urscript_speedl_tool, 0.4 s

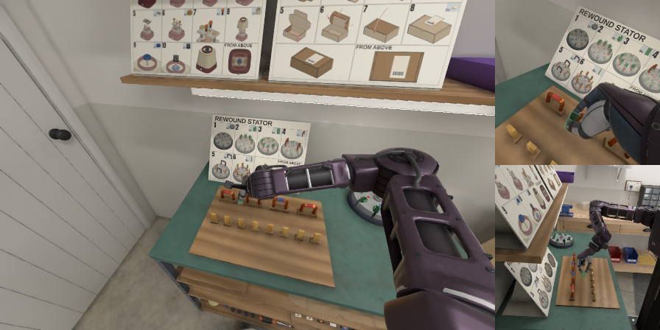R -24 442 373, -34 94 3, 9 0 100, 6, tips 13 26 104, 13 51 105, 5 37 56, -8 35 50, -18 34 45. Base. Head -7 39. Camera 1417, 0 63 77, 100 0 0

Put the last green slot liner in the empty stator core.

speedl(in_tool([0.001, 0.001, 0.001, 0.00, 0.00, 0.00]), a=5)
rq_move(255)
set_thumb([0.000, 0.000, 0.000])
set_index([0.000, 0.000, 0.000])
set_middle([0.000, 0.000, 0.000])
set_ring([0.000, 0.000, 0.000])
set_little([0.000, 0.000, 0.000])
set_base([0.000, -0.002, -0.175])
set_head([0.00, 0.00])
